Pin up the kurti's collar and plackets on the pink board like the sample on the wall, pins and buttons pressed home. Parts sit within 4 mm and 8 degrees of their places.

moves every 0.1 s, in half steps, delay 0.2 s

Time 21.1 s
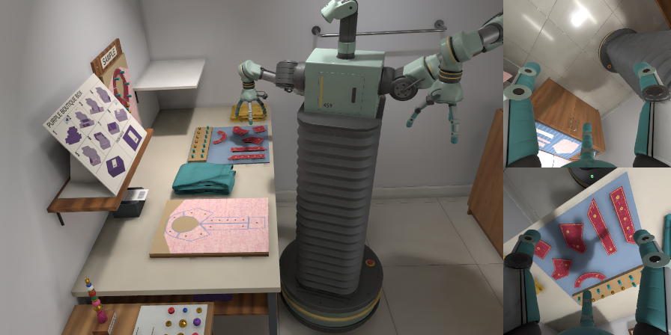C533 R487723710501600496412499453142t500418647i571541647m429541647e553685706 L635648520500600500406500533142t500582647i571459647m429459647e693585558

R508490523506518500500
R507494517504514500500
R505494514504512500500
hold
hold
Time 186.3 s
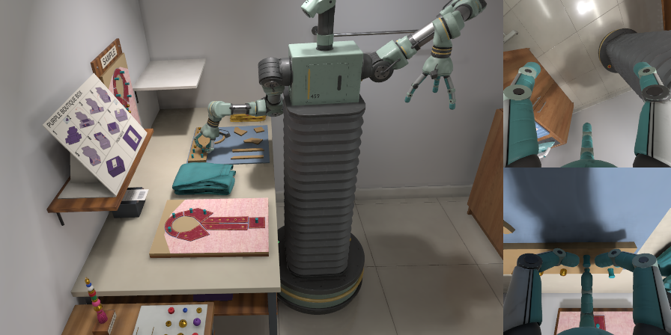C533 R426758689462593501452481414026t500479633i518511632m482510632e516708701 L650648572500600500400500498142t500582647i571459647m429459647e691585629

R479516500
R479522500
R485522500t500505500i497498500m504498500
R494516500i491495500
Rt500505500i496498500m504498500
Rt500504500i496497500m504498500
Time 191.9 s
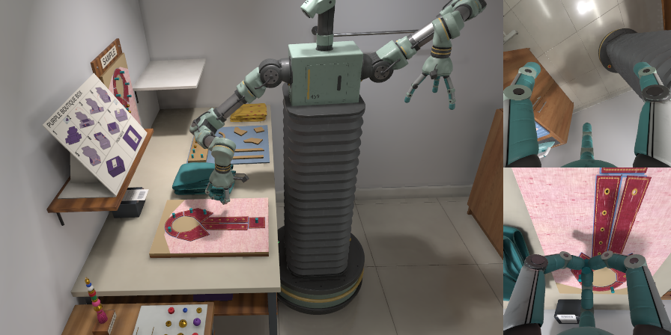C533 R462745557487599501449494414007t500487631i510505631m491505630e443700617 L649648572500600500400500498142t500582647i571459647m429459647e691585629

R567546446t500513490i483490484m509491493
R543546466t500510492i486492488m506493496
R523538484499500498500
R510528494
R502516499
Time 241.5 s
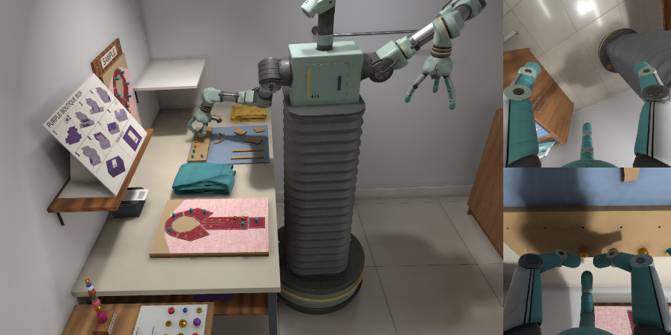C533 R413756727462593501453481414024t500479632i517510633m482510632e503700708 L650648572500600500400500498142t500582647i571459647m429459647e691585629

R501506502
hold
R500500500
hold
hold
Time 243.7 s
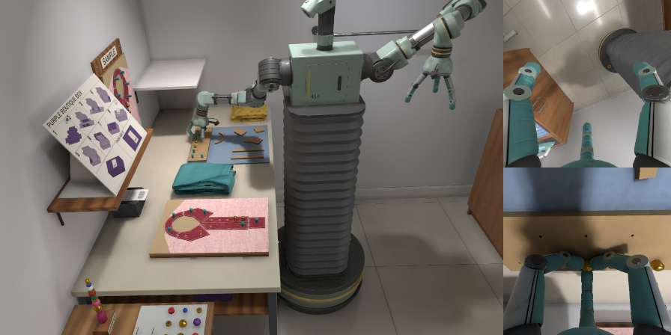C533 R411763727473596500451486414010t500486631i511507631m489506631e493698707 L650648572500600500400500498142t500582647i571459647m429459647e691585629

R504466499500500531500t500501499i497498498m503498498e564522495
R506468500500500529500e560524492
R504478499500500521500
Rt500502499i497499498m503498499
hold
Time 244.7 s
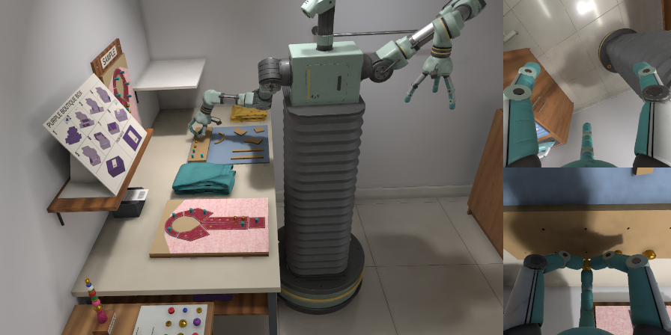C533 R411758727458591500454479414011t500486631i512506631m489506632e503701706 L649648572500600500400500498142t500582647i571459647m429459647e691585629

R500440456501500498500
R498436427
R496436391499500496500e503494505
R495440363499500496500e492500498
R494446345499500496500e479504494
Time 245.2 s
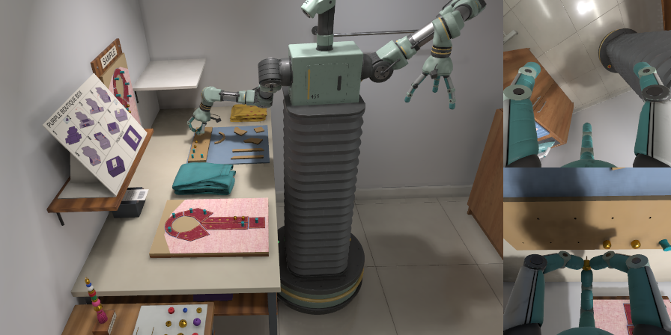C533 R411749720459591501453480414011t500486631i512506631m489506632e504699709 L650648572500600500400500498142t500582647i571459647m429459647e691585629

R494452338499500496500t500503498i496498497m503497497e465502492
R495460334499500496500m504497497e451504488
R495466332499500496500t500504498i495497497e436506482
R496476331499500496500t500503498i496498497e424508474
R494484330499500496500i497498498m502498498e412510467
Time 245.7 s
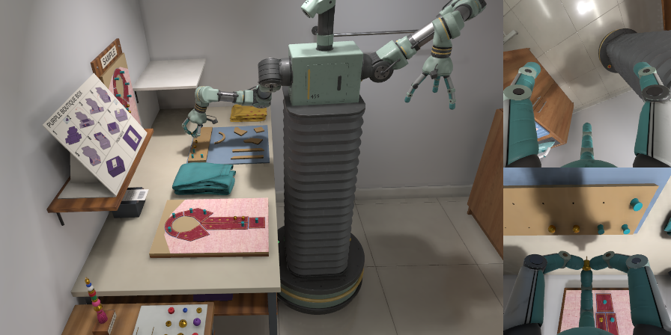C533 R410740693461592501453481414011t500486631i511507631m489506632e500699708 L650648572500600500400500498142t500582647i571459647m429459647e691585629

R494490330499500496500e402512456
R494494330499500496500e395512445
R497496329499500496500e392510434
R500496330499500496500e388506425
R505498329499500496500e387502416
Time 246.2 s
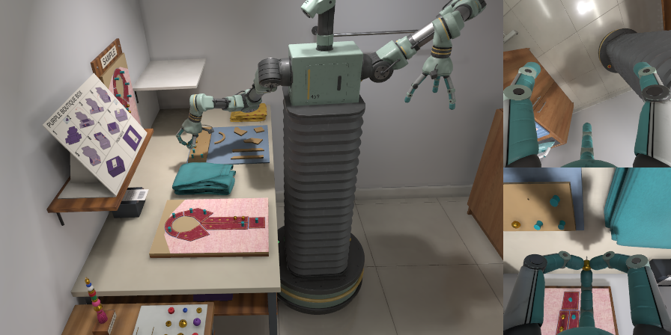C533 R409737656464593501452482414011t500486631i511507631m489506632e479702698 L649648572500600500400500498142t500582647i571459647m429459647e691585629

R512498331499500496500e389498408
R523498332499500496500e390492403
R534496335499502496500e396486396
R548496339499502496500e402480391
R561496343499500496500e408474385
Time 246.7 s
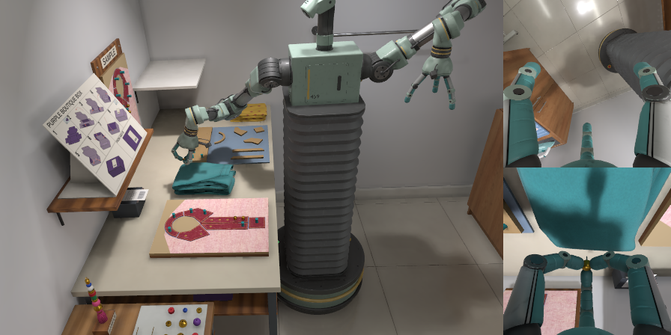C533 R411737622467594501452484414011t500486631i511507631m489506632e457702680 L649648572500600500400500498142t500582647i571459647m429459647e691585629

R576496349497500495500m503498498e413468380
R587498354497500495500e421464374
R599502364497500495500i496497497m504498498e432464366
R607506372500500494500t500504498e449472359
R613516380m505497497e474490356
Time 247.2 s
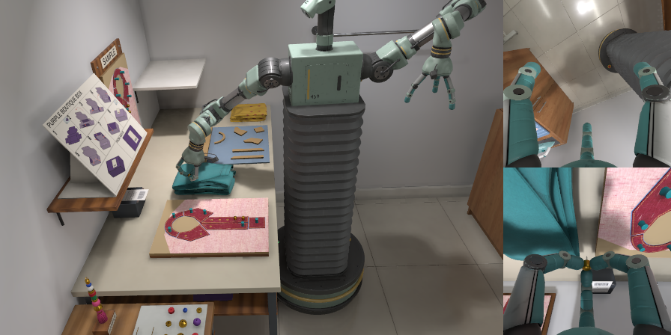C533 R423737593469595501452485414011t500486631i511507631m489506632e443697661 L649648572500600500400500498142t500582647i571459647m429459647e691585629

R616526383500500494500
R617540388i495496496m504497497e519524360
R613548393497500495500t500504497e543542371
R603554407497500495500e562558393
R589554421e573566417
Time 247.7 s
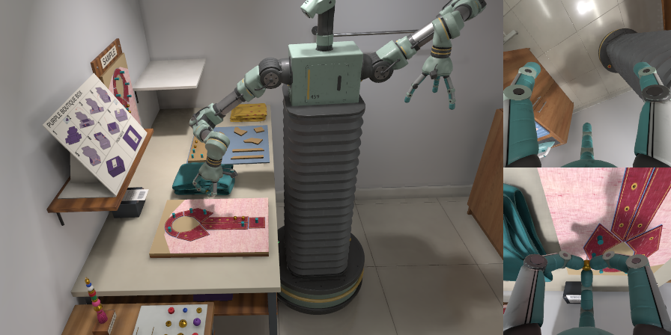C533 R446743566472596501451487414010t500486631i511507631m489506632e439696628 L649648572500600500400500498142t500582647i571459647m429459647e691585629

R566554444
R543552464499500498500t500502498i497498498m502498499
R521542483
R508530494
R502516501
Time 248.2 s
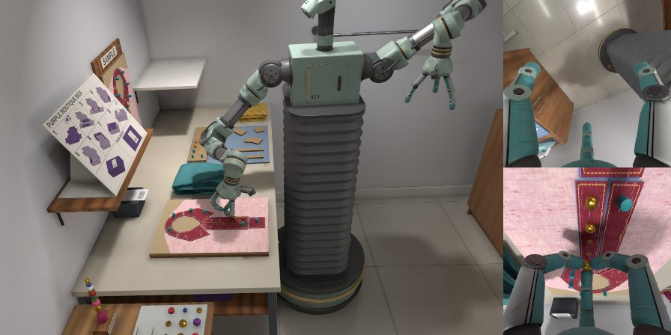C533 R461754553474596501450487414011t500486631i512506631m489506632e450707617 L650648572500600500400500498142t500582647i571459647m429459647e691585629

R501508502
hold
hold
hold
R499498502
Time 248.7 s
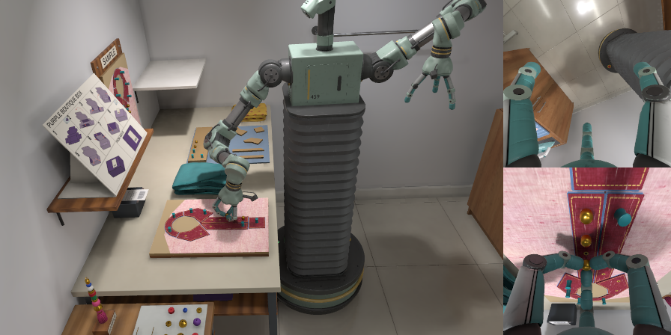C533 R462757553474597500450487414011t500486631i511506631m489506632e452709618 L649648572500600500400500498142t500582647i571459647m429459647e691585629

hold
R499500502
R499504502
R499506502
R499508502
R499508502
R501508502
R501508502
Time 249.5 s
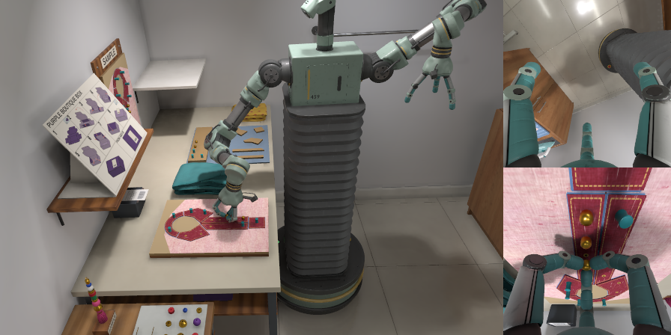C533 R462759552474597500450487414011t500486631i512506631m489506632e453709618 L649648572500600500400500498142t500582647i571459647m429459647e691585629

hold
hold
hold
hold
hold
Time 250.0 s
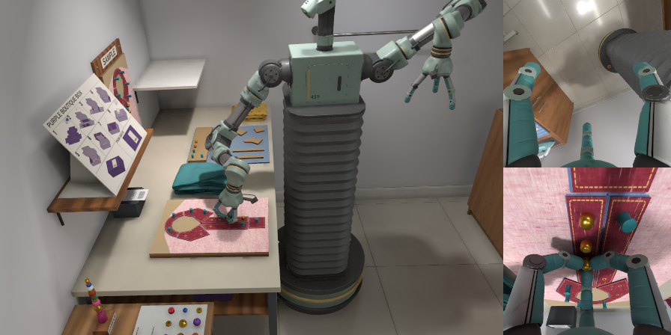C533 R462760553474597500450487414011t500486631i511506631m489506632e453710618 L649648572500600500400500498142t500582647i571459647m429459647e691585629

hold
R501496504
hold
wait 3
R501502502
R501506502t500502499i498498498m501499499
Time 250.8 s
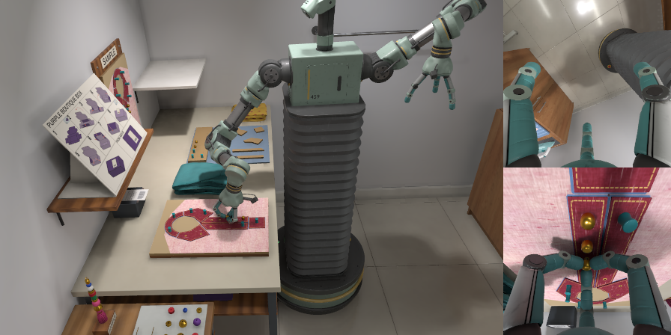C533 R462760553474597500450487414011t500486631i511506631m489506632e453710618 L649648572500600500400500498142t500582647i571459647m429459647e691585629

R501508502t500501500i499499500m501500500
Rt500499500i501500500m499500500
Rt500497500i502501500m498501500
Rt500496500i503502500m497501500
Rt500495500i504502500m496502500
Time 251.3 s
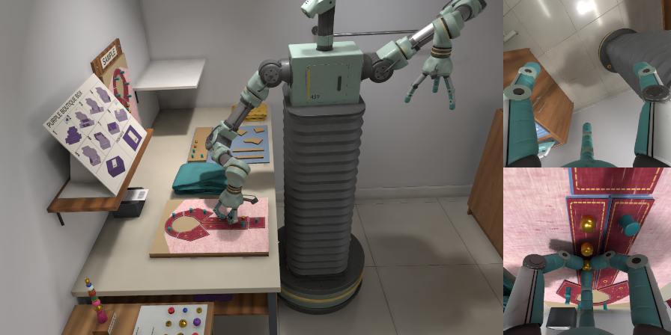C533 R462761553474597500450487414013t500484631i512507631m487506632e453710619 L649648572500600500400500498142t500582647i571459647m429459647e691585629

Rt500496501i505503501m494504500
Rm496503500
hold
Ri502501501
R500494500i502501501
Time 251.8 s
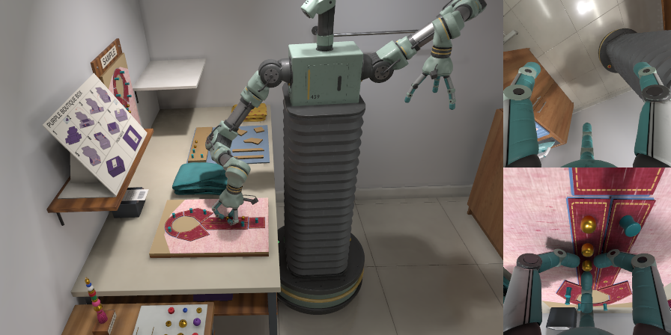C533 R462761553474597500450487414025t500479632i517510632m482510633e454710619 L649648572500600500400500498142t500582647i571459647m429459647e691585629

R500480500
R498462501i502501501e490490491
R491444510i501500500e476476495
R477436523i499500500e461464506
R456430544i499500500e440446529
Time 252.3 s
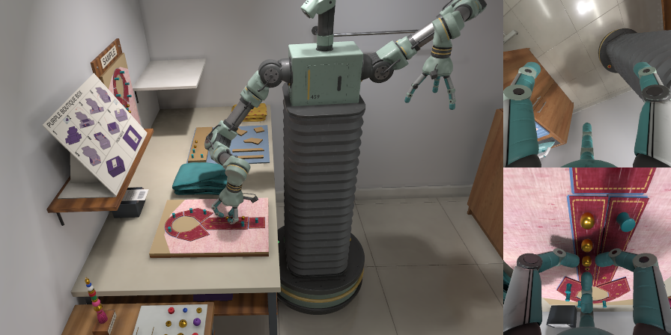C533 R462757553474597500450487414027t500479632i519511633m482510633e452709618 L649648572500600500400500498142t500582647i571459647m429459647e691585629

R433432566499500502500e427434554
R411432587501500502500e418422583
R396434602e423416605
R387442612501500502500e439422622
R386450615501500504500e464442635
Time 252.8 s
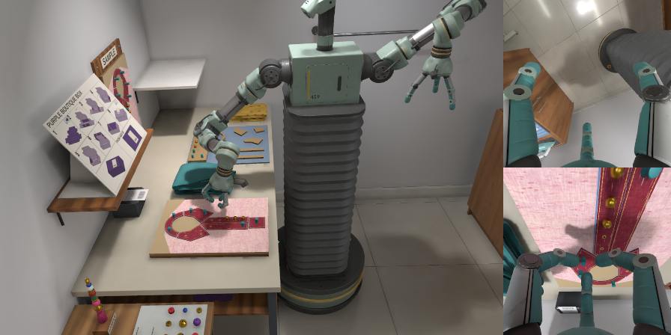C533 R451745563473596500450486414026t500479632i518511633m482510633e441700626 L649648572500600500400500498142t500582647i571459647m429459647e691585629

R387464622e495472644
R389474629501500504500e523498646
R394484638500500506500e548518647
R402490647e567528644
R416494657e582532637
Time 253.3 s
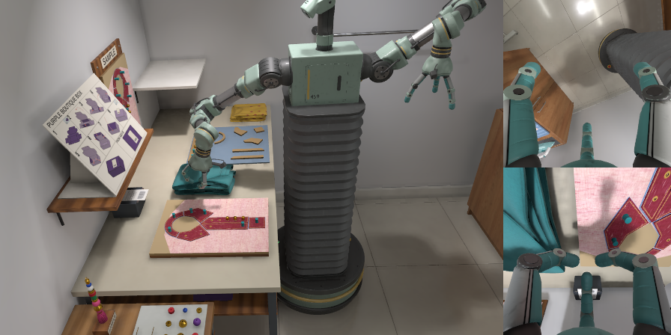C533 R429738586472596500451486414026t500479632i518511633m482510633e435690652 L649648572500600500400500498142t500582647i571459647m429459647e691585629

R428496665500500506500e592530630
R444498669e601524622
R457498673502500507500e607518615
R471498675e611512606
R483498676503502505500e617508600
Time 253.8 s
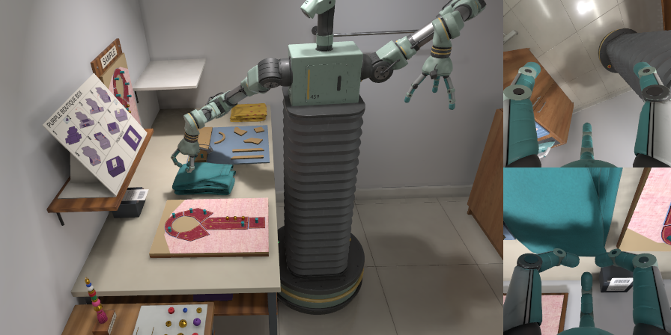C533 R413737620470595499452484414026t500479632i518511633m482510633e455696684 L649648572500600500400500498142t500582647i571459647m429459647e691585629

R494498675501502504500e621502593
R502496677501500504500e627504580
R506498676501500504500e630520555
R510500677501500504500e625520542
R511506674501500504500e615514533
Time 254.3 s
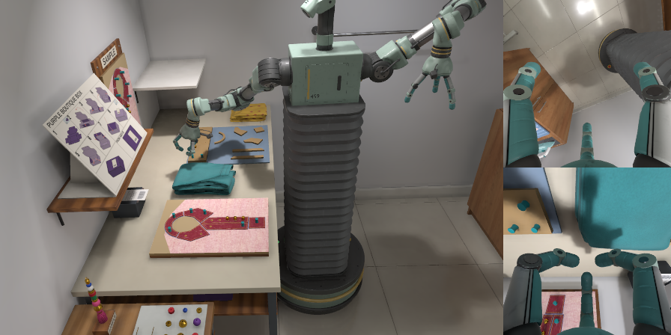C533 R411737651467595500452483414026t500479632i518511633m482510633e474697700 L649648572500600500400500498142t500582647i571459647m429459647e691585629

R511512674501500504500e603502531
R510524671501500504500e591500524
R510538669501500504500e577504514
R510550663501500504500e563508505
R509560652e547512497
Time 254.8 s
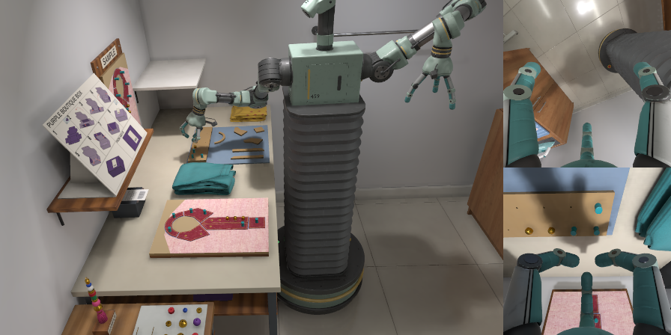C533 R413740689465594500452482414026t500479632i518511633m482510633e499699707 L650648572500600500400500498142t500582647i571459647m429459647e691585629

R508568627
R507572600503500503500
R505568564
R503558534
R500538515
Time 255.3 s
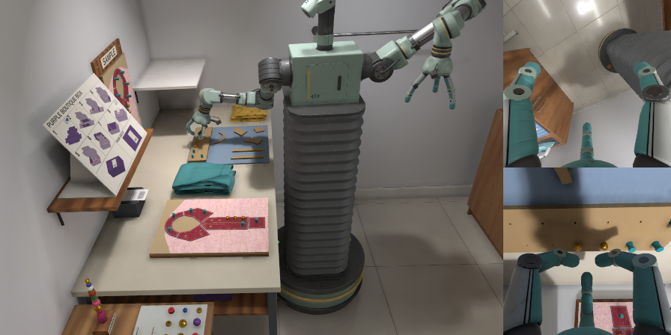C533 R414753713463593500452481414026t500479632i518511633m482510633e505702706 L650648572500600500400500498142t500582647i571459647m429459647e691585629

hold
R500506500500500500500
hold
hold
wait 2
R498500499
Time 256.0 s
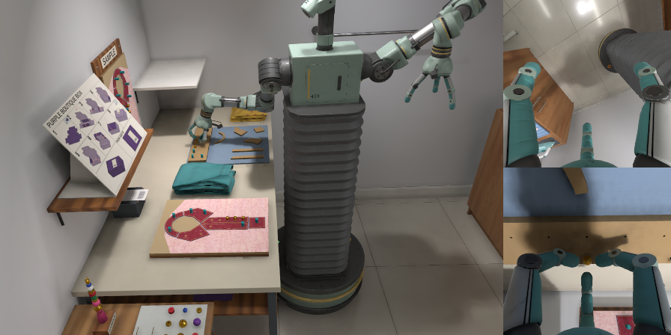C533 R414758715463593501452481414026t500479632i518511633m482510633e505704705 L650648572500600500400500498142t500582647i571459647m429459647e691585629

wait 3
R488510499500500494500
R479522500499500487500
R475528499499500483500
R483528501501500484500t500504501i496498500m504498500
R492518500499500487500t500508501i493496500m507497500
Rt500502499i497498498m503499498
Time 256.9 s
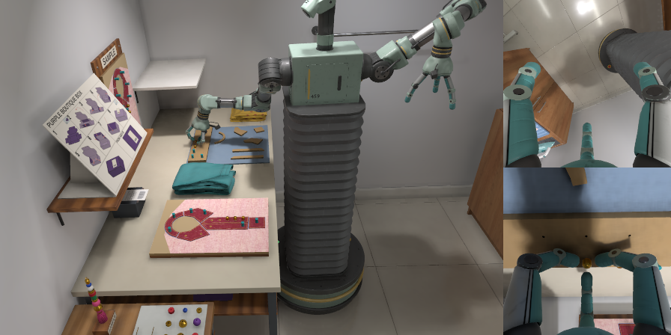C533 R411762715470595500451484414025t500480632i517510633m482510633e498703704 L650648572500600500400500498142t500582647i571459647m429459647e691585629

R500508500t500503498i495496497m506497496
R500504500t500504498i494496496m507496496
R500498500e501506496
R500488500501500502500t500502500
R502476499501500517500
